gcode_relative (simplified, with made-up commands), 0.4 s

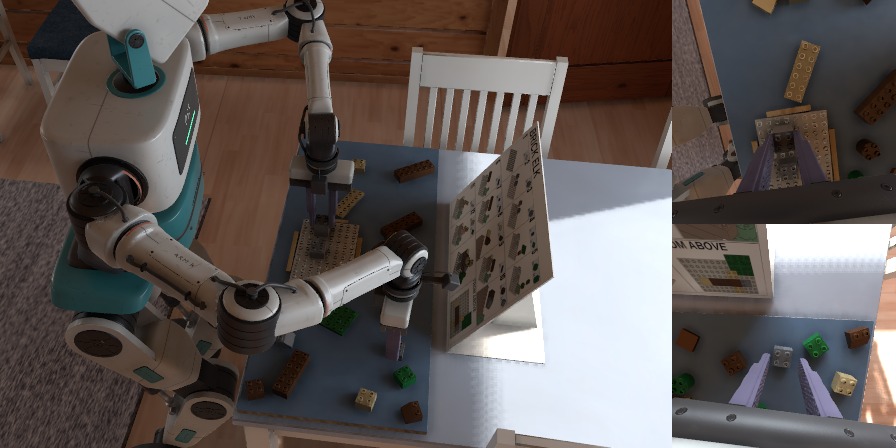R 536 -239 56, 0 0 -100, -20 -98 0, 46. L 384 75 56, 0 0 -100, 99 -11 0, 30. Base. Camera 438 -1028 1224, -1 68 -73, 100 3 1

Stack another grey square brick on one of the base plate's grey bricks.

T2 G91 G1 X0.0 Y-0.1 Z7.0 A0.1 B-0.1 C0.0 S45.4
